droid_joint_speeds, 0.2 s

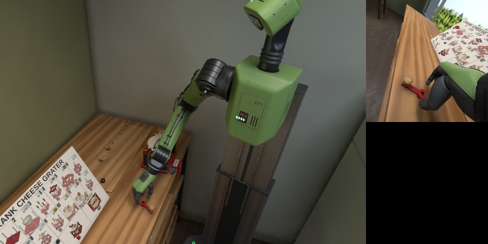R joints -40 32 107 -32 42, 254 -329 896, 0 0 -100, 97 -23 0, 27, tips 15 18 124, 15 76 125, 6 43 74, -10 41 66. Torso joints 934. Base. Camera 854 177 1849, -72 -41 -56, -54 83 9

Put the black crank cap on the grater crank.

[0.10, -0.13, -0.21, 0.10, -0.10, 0.73, 0.000, 0.000, 0.000, 0.000, 0.000, 0.000, 0.000, 0.000, 0.000, 0.000, 0.000, 0.000, 0.000, 0.000, 0.000, 0.00]
